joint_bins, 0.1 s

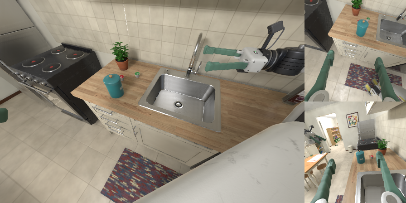R joints 10 53 55 132 -57 29 -100, 449 -374 363, 62 78 -8, 79 -62 -1, 124. L joints 30 112 22 140 -45 13 -55, 474 306 354, 57 -42 -70, -61 -79 -2, 124. Torso joints 478. Camera 179 -31 556, 59 -24 -77, -38 -92 0

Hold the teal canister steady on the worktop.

129 129 121 128 130 125 126 255 134 120 118 128 130 123 120 255 128
